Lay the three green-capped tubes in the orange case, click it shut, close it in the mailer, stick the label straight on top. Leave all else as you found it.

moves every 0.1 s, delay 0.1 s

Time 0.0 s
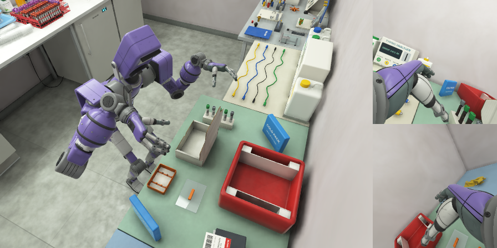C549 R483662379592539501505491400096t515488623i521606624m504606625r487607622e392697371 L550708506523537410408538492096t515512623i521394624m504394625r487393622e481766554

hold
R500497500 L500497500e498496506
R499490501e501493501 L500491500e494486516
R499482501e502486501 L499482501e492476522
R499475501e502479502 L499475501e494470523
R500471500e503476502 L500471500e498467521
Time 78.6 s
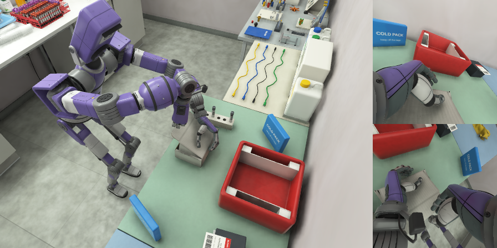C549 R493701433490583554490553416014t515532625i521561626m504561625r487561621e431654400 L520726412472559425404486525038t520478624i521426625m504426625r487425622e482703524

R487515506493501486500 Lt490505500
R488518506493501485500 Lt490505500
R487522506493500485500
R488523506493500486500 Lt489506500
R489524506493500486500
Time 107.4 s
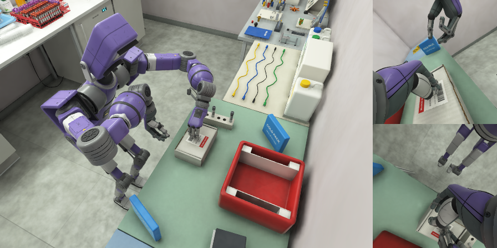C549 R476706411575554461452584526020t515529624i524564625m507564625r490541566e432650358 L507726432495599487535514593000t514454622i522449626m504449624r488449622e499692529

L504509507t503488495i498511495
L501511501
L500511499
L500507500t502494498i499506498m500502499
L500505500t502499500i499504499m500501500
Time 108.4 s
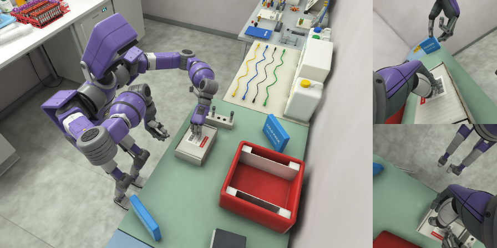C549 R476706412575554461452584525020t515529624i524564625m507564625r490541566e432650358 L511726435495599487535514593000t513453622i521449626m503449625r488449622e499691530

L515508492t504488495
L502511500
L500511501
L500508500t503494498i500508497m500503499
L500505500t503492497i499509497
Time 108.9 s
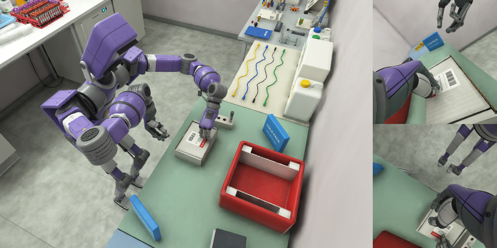C549 R476706412575554461452584525020t515529624i524564625m507564625r490541566e432650358 L519728431495599487535514593000t513453622i521448626m504449624r488449622e501693524

L500499500t503488495i499511495m501504498
L500490499
L493488485i499511495m501504498
L485492469
L486502471i498511496
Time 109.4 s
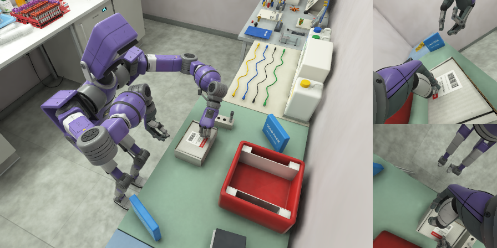C549 R476706411575554461452584526020t515529624i524564625m507564625r490541566e432650358 L519726429495599487535514593000t513453622i522449625m504448625r488449622e502692522

L494509487e502501491
L499512499t503488495
L501510502
L500507500t503494498i499508497m500503499
L500505500t503492497i499509496
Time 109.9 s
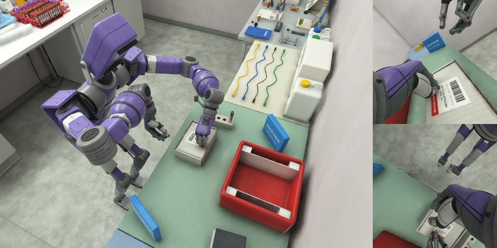C549 R476706412575554461452584525020t515529624i524564625m507564625r490541566e432650358 L515728421495599487535514593000t513453622i521448626m504448625r488449622e503693517

L500499500t504488495i499511495m500505498
L499490501
L484489508
L465494517
L467504516t504488495m501504498
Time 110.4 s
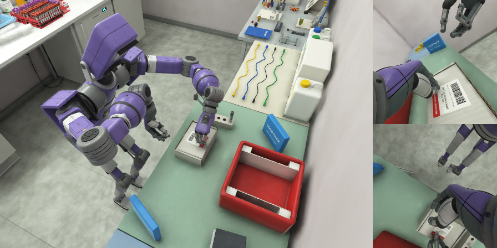C549 R476706411575554462452584526020t515529624i524564625m507564625r490541566e432650358 L513726422495599487535514593000t513453622i521449626m504449625r488449622e502692519

L484509508e496501512
L498512501
L501511499
L500508500t503494498i500508497m500503499
L500505500t502500500i500505499m500501500
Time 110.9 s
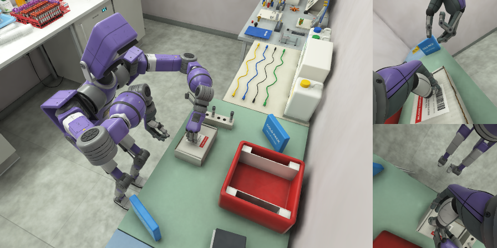C549 R476706411575554462452584526020t515529624i524564625m507564625r490541566e432650358 L504729426495599487535514593000t513453622i521448626m504449624r488449622e500693525

L500499500t503494498i499508497m500503499
L500490500t503488495i498511495m500504498
L500488500
hold
L500499500i499511496
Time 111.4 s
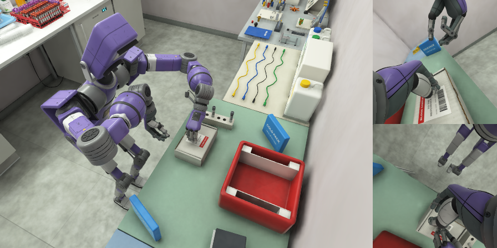C549 R476706411575554462452584526020t515529624i524564625m507564625r490541566e432650358 L504726426495599487535514593000t513454622i521449625m504449625r488449622e501692525

hold
Rt500498500i500502500m500503500 L500499500
Rt500492500i500508500m500508500 L500488501t503497499i499502499m500497500r499493501
Rt500487500i500513500m500513500 L501474503t502520503i501479503m500483502r499482502
Rt500484500i500516500m500516500 L503464512t502539502i501469501m499468502r499466501
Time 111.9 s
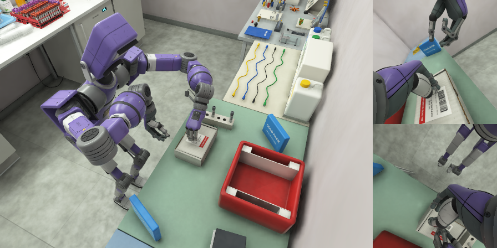C549 R476706411575554462452584526026t515527624i524567625m507567625r490541566e432650358 L504724427495599487535514593000t513453622i521448626m503448625r487448622e501691525

Rt500483500i500517500m500517500 L504461522t501540501i501466499m501469500r501473500e498481514
Rt500487500i500512500 L506465533i499479497e493482525
L507471540t500510499m501491498r501491498
L507477542
L507479540m500498500
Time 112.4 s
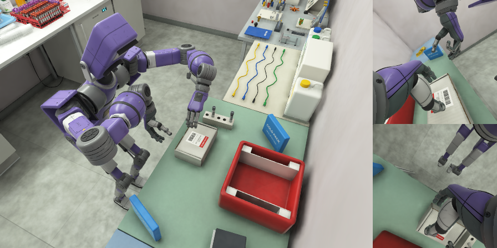C549 R476706411575554462452584526067t515506625i524588625m507588625r490541566e432650358 L506708437495599487534514593067t515494624i521412626m504413626r488415623e499683534

L506483533
L505487524
L503493513
hold
hold
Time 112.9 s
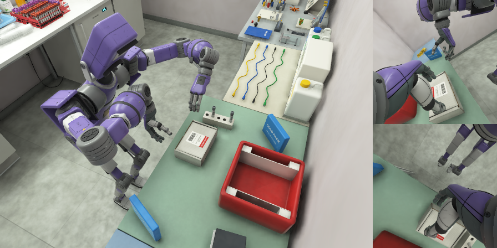C549 R476706411575554462452584526070t515504624i524589625m507589625r490541566e432650358 L510698454495599487535514593070t515496624i521410625m504410625r488410621e494681543

hold
hold
hold
hold
hold
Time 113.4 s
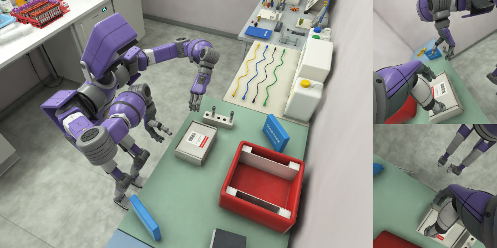C549 R476706411575554462452584526070t515504624i524589625m507589625r490541566e432650358 L510698454495599487535514593070t515496624i521410625m504410625r488410621e494681543

hold
hold
